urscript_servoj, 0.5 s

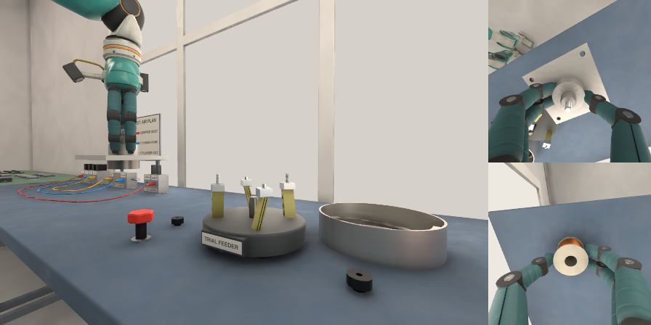R joints 103 77 -83 48 103 -86 -156, 589 -540 33, 0 -1 -100, -87 50 0, 43, tips 0 -30 145, 12 30 146, -12 30 146. L joints 147 70 -117 84 -58 83 67, 559 267 168, 0 0 -100, 84 54 0, 38, tips 0 28 145, 12 -28 146, -12 -28 146. Torso joints 397. Base. Camera 188 10 144, 99 10 -2, 10 -99 0
servoj([1.7989, 1.3493, -1.4528, 0.8375, 1.7923, -1.5045, -2.7301]) # right
rq_move(168) # right
set_thumb([0.000, -0.030, 0.145]) # right
set_index([0.012, 0.030, 0.146]) # right
set_middle([-0.012, 0.030, 0.146]) # right
servoj([2.5572, 1.2232, -2.0344, 1.4691, -1.0167, 1.4568, 1.1656]) # left
rq_move(178) # left
set_thumb([0.000, 0.028, 0.145]) # left
set_index([0.012, -0.028, 0.146]) # left
set_middle([-0.012, -0.028, 0.146]) # left
set_torso([0.397])
set_base([0.000, 0.000, 0.0000])

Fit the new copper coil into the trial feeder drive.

servoj([1.7974, 1.3534, -1.4516, 0.8447, 1.7926, -1.5028, -2.7271]) # right
rq_move(209) # right
set_thumb([0.000, 0.003, 0.132]) # right
set_index([0.012, 0.002, 0.138]) # right
set_middle([-0.012, 0.002, 0.138]) # right
servoj([2.5606, 1.2239, -2.0332, 1.4684, -1.0157, 1.4609, 1.1658]) # left
rq_move(208) # left
set_thumb([0.000, -0.004, 0.131]) # left
set_index([0.012, -0.003, 0.137]) # left
set_middle([-0.012, -0.003, 0.137]) # left
